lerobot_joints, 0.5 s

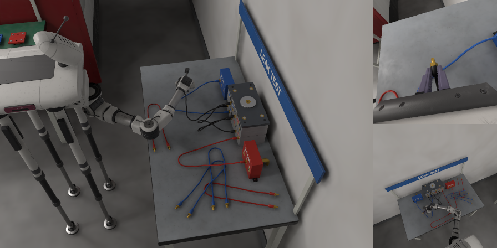R joints 42 88 -84 97 -69 62 -37, 773 203 112, 4 65 -76, 100 -4 2, 14. Torso joints 634. Base. Camera 556 -1363 1621, 9 64 -76, 99 -16 -2
{"j1.pos": 42.2, "j2.pos": 88.2, "j3.pos": -84.4, "j4.pos": 97.5, "j5.pos": -68.6, "j6.pos": 61.8, "j7.pos": -37.3, "grip.pos": 13, "t1.pos": 634.4, "forward.pos": 0.0, "left.pos": 0.0, "turn_left.pos": 0.0}

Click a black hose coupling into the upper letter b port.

{"j1.pos": 58.3, "j2.pos": 99.5, "j3.pos": -78.8, "j4.pos": 106.8, "j5.pos": -70.9, "j6.pos": 57.3, "j7.pos": -11.2, "grip.pos": 0, "t1.pos": 634.4, "forward.pos": 0.0, "left.pos": 0.0, "turn_left.pos": 0.0}
